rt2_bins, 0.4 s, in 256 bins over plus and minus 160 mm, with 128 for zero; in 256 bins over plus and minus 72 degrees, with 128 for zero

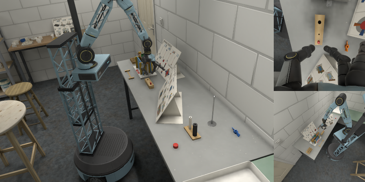R 512 227 150, 0 1 -100, 89 46 0, 28, tips 0 -27 176, 30 124 157, 0 25 178, -30 124 157. Base. Camera 855 -1483 1034, -23 82 -52, 97 20 -11

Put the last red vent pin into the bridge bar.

0 132 117 98 128 128 128 208 128 128 128 128 128 128 128 128 128 128 128 128 128 128 128
